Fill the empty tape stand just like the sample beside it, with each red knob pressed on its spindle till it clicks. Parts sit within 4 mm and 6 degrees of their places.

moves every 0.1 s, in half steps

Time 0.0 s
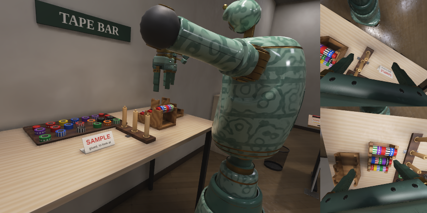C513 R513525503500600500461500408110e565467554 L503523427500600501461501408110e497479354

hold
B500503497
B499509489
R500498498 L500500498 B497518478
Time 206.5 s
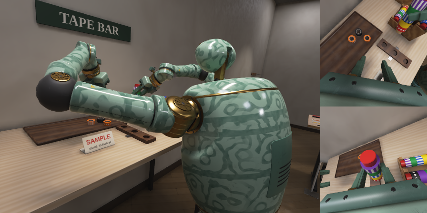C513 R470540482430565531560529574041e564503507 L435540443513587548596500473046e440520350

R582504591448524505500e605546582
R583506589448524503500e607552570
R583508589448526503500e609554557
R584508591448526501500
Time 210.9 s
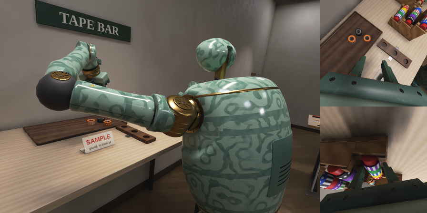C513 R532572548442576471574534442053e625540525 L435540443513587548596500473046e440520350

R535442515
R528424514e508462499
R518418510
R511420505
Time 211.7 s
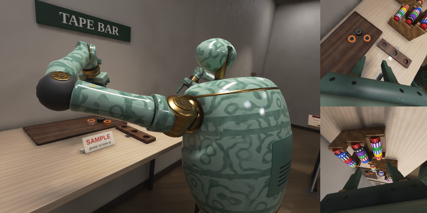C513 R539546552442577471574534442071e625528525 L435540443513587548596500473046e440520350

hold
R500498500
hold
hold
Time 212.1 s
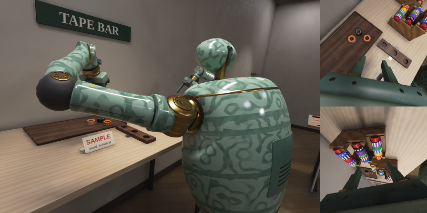C513 R539545552442576471574534442071e625528525 L435540443513587548596500473046e440520350

hold
hold
hold
hold
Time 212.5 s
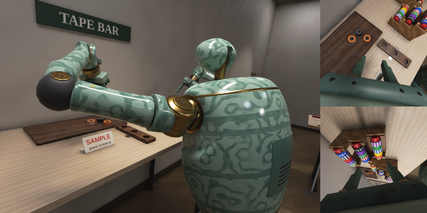C513 R539545552442576471574534442071e625528525 L435540443513587548596500473046e440520350

done
